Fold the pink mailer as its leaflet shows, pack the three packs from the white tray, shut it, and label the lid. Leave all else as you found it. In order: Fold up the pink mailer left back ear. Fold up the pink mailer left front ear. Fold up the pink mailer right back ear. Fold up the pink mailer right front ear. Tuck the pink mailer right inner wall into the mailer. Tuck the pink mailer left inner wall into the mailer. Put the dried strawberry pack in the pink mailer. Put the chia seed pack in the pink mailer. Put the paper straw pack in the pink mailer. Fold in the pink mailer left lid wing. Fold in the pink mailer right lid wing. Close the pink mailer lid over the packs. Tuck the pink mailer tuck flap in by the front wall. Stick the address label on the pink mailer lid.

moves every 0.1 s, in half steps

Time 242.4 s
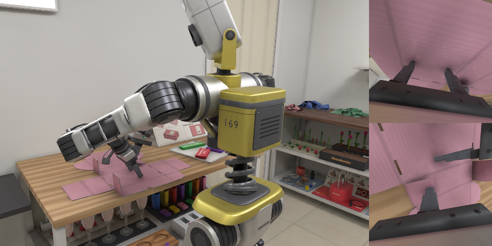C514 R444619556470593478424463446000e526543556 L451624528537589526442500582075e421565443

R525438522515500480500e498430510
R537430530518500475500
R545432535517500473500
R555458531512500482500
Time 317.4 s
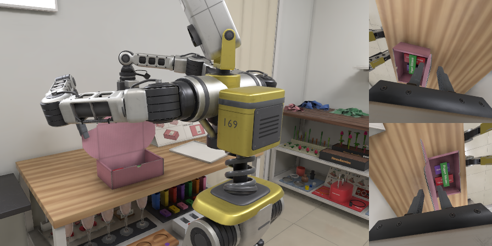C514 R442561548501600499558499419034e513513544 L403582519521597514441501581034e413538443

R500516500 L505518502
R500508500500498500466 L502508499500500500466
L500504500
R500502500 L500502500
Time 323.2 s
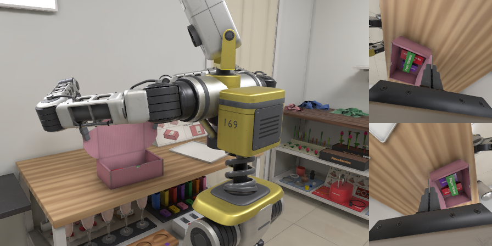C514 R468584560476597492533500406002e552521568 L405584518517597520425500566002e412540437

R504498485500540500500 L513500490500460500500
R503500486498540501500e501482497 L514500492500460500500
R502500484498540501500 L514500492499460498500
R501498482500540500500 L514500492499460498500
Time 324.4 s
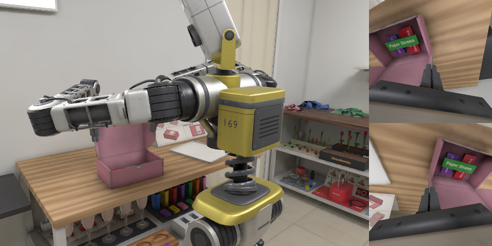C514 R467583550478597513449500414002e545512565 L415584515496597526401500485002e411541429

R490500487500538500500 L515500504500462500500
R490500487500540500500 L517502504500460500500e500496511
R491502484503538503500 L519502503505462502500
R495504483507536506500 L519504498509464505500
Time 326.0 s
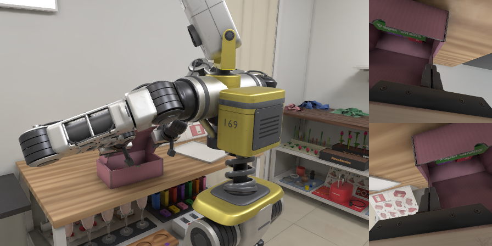C514 R470597535454557568417500444002e517519549 L427596506454557568417500444002e416555408

R506528493527500517500 L503532492525500518500
R504526494524500516500e474564476 L503528492522500517500e511520491
R502516495515500509500e489548490 L502520495515500509500e509514492
R502508499506500504500e502532499 L501510497
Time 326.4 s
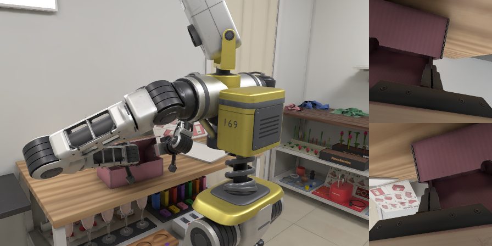C514 R471602534449540576417500444002e512532545 L427602505448539576417500444002e419560405

L500506500500500500500
hold
R500500500
hold
R498500501500500500518
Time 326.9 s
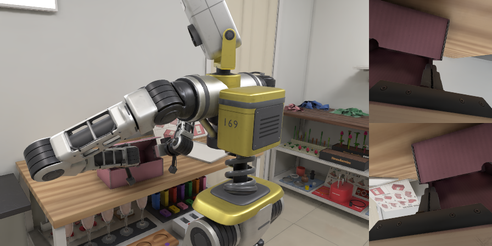C514 R471602534448539576417500444002e512533545 L428602505448539576417500444002e419561404

R498500505
R497500508498498501500
R498500505498492501500
R502496495500486500500e516502517
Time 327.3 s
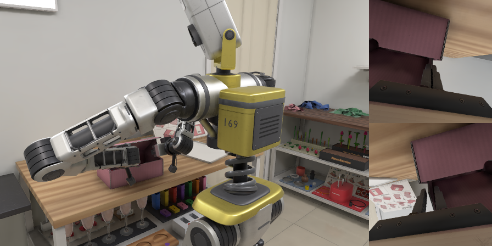C514 R471602535446539575419499442020e513532546 L428602505448538576417499444002e419561404

R518486475500476500500
R534478462497472499500e524494525
R546476491489488494500e549494542
R555478531480510489500e571480559 L500502500499500498500
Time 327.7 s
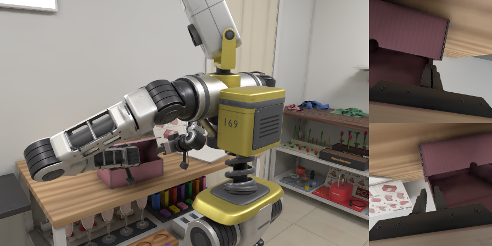C514 R477598531437543565428499431020e520532553 L428602505448538576417499444002e419561404

R550478550475520487500e578458556
R538476549472520486500
R519478540470510485500
R502480530466500486500
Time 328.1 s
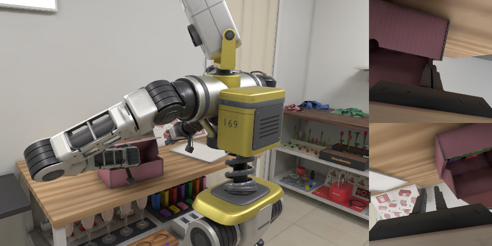C514 R485594540449559563420494440020e538522564 L428602505448538576417500444002e419561404

R491480524465494489500
R483478522465494489500
R478480520465494489500e564460507
R475482517464492487540
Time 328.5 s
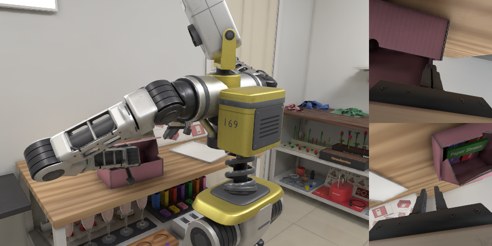C514 R482589545454579540421485440020e554513567 L428602505448538576417500444002e419561404

R465488515465492489540
R455492511463494490540
R442502503463494490500
R434508498464492492500
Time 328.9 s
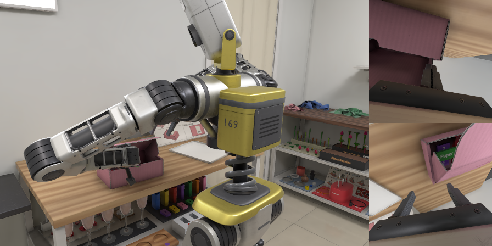C514 R475587548459589518423476441080e556511567 L428602505448538576417500444002e419561404

R432514494464492492500
R432520494464492492500
R440536491463492494500
R451550488464492498500
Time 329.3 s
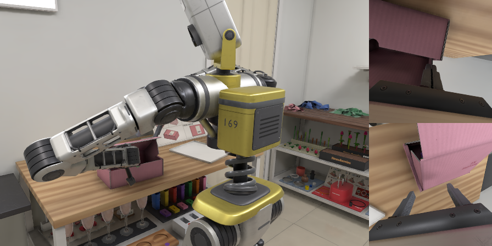C514 R458592546465593488424464446080e546520566 L428602505448538576417500444002e419561404

R472554490476496500500
R488550497489498500500e481536495
R496542500
R500532500501500497500
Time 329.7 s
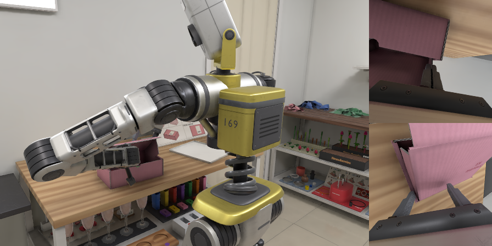C514 R454602545466591476425458448080e541530566 L428602505448538576417500444002e419561404

R500518500
hold
R502514499
hold
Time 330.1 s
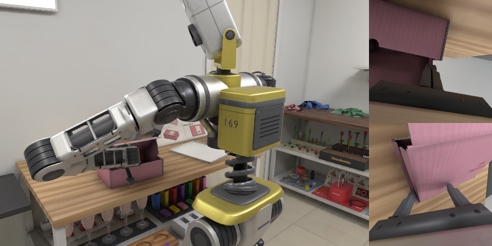C514 R454603545467592477425460448080e540530565 L428602505448538576417500444002e419561404

L498502501499500498518
hold
L497500503500498500500
hold
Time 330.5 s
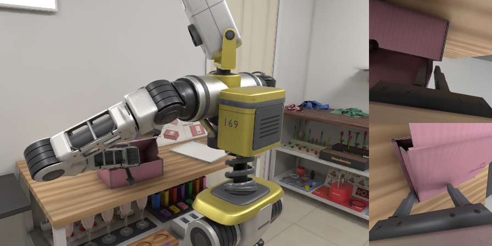C514 R454603545467592477425460448080e540530565 L427602505448539576418500443020e419561405

L503496497
L516486476
L523478457497500499500
L494480455486504493500
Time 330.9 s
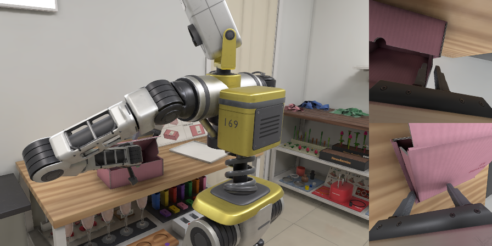C514 R454603545467592477425460448080e540530565 L430599500448539575418500443020e419559401

L457484462475510487500
L437484466470514485500
L438482468467514484480
L451480471468516486500
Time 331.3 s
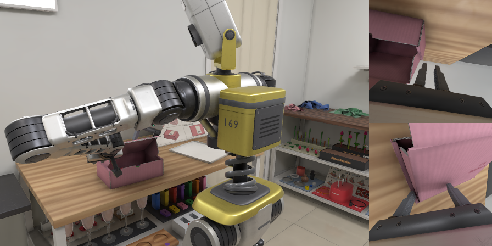C514 R454603545467592477425460448080e540530565 L421596493457557570414497450019e419542389

R502516499501500497500 L466478477471518488500
L480478485473522492500
R502516499503498497500 L489482490471526493500
L497482493472526495500
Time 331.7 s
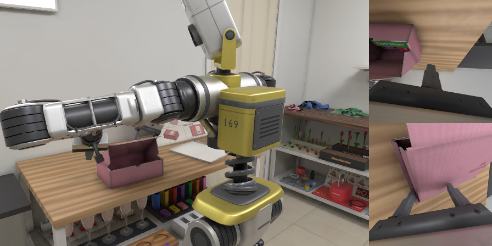C514 R454603545468592478424461448080e540529565 L415591488473575560406494466000e421535385

L501482493472526495500
L506480493473528494500
L510476493475530493500
L518472490479532492500
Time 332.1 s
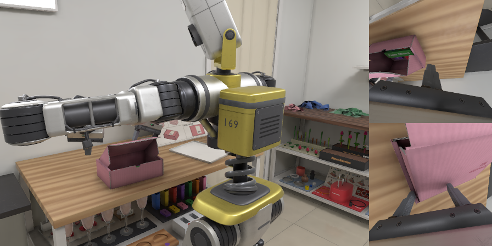C514 R454603545468592479424462448080e540529565 L416586486488586549401493487000e419534388

L526468489484534489500
L529466492486534488500
L532468493486534488500
L533470497486534488500
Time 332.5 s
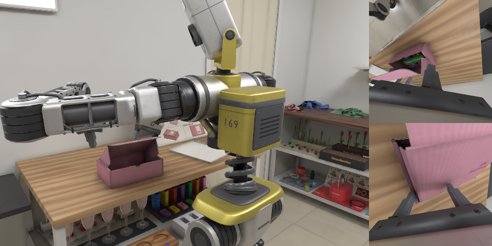C514 R454603545468592479424462448080e540529565 L422578484506592540401501513000e417533390

L534472498486532488500
L542474506486532487500e481492541
L550476515487532486500e480494554
L557480526488532483500
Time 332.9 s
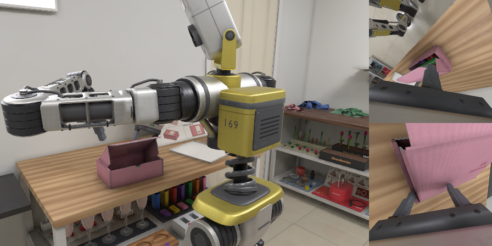C514 R454603545468592479424462448080e540529565 L431572485523593527407512536000e414532399

L563486534488532481500
L565488540488532481500
L566490541489530481500
L565494546492530482500
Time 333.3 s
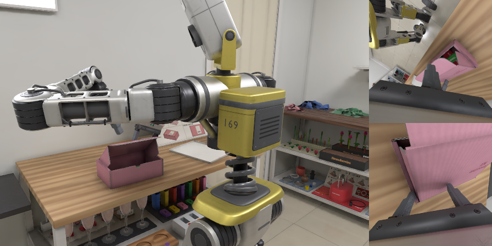C514 R454603545468592479424462448080e540529565 L445569493540591512421528554000e410534417

L567500554494532481500
L568508562496532480500e508514599
L565512566498530481500e514514594
L551508552500522485500
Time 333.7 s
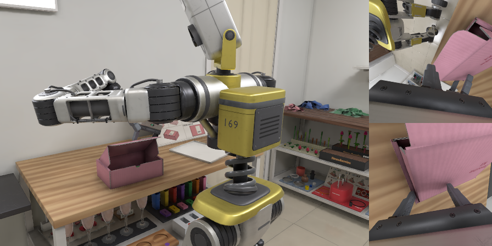C514 R454603545468592479424462448080e539529565 L460570505554584497441540570000e411536438

L535506535500516489500
L515504520
L506502508501502497500
L499502503
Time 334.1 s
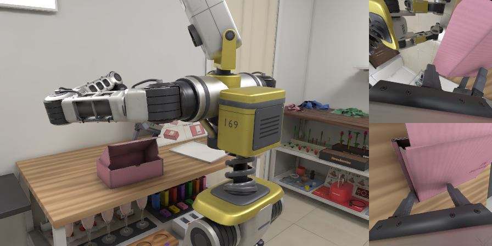C514 R454603545468592479424462448080e539529565 L465571510558581493448543574000e414538446

hold
L498502501500500500500
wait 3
L497500503
hold
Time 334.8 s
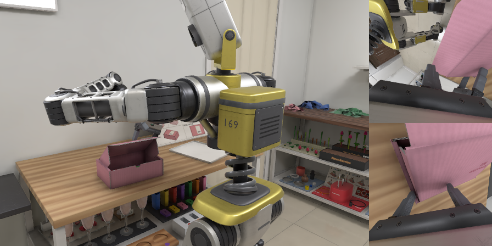C514 R454603545468592479424462448080e540529565 L465571510558581493448543574000e414538446

hold
L498502501
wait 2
R500516500501500497500 L503526497497502497500
L505546491493502494500
R501518497503500497500 L505546491
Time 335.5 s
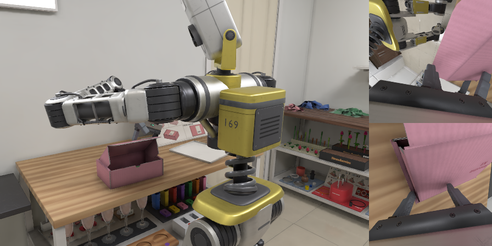C514 R454603545469593479423462448080e539529565 L465576509559580491450546574000e414541445

R501518497503500497500 L504532494501500502500
L503524497509500507500
L500518500516500511500
L497520503520500515500
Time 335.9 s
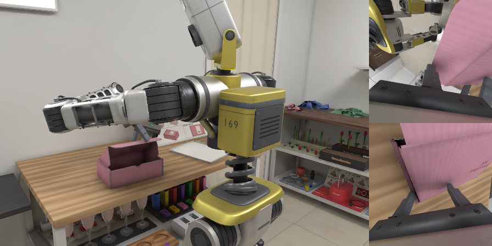C514 R454603545470593480423464448080e538529564 L466581508557582494449541575000e413543443

L494520507524500520500
L496518506523500518500
L495514504522500515500e495494478
L495514504519502514500e494492481
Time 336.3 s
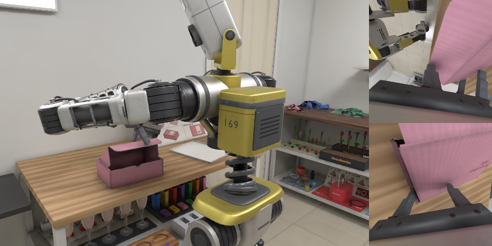C514 R454603545470593481423464447080e538529564 L466585509545589510445519581000e412543438

L495514504517500514500
L496514506517500514500
L494514507517500514500
L494514507517500514500
